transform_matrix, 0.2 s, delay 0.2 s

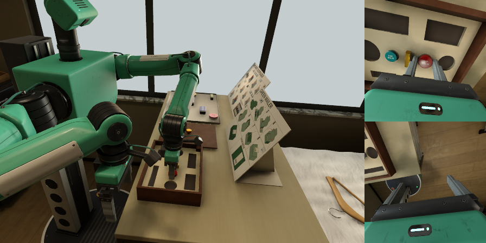R 405 -394 1032, 0 0 -100, 9 -100 0, 110. L 477 -112 876, 1 0 -100, 9 -100 0, 38. Base. Camera 608 -749 1469, -14 86 -49, 98 19 4
right matrix: 0.996 0.091 0.004 0.405 0.091 -0.996 0.003 -0.394 0.004 -0.003 -1.000 1.032; gripper: 0.110
left matrix: 0.996 0.091 0.007 0.477 0.091 -0.996 -0.001 -0.112 0.006 0.001 -1.000 0.876; gripper: 0.038
base: 0.000 0.000 0.000

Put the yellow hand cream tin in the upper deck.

right matrix: 0.996 0.091 0.004 0.405 0.091 -0.996 0.002 -0.395 0.004 -0.001 -1.000 1.032
left matrix: 0.996 0.091 0.008 0.476 0.091 -0.996 -0.002 -0.101 0.008 0.003 -1.000 0.905
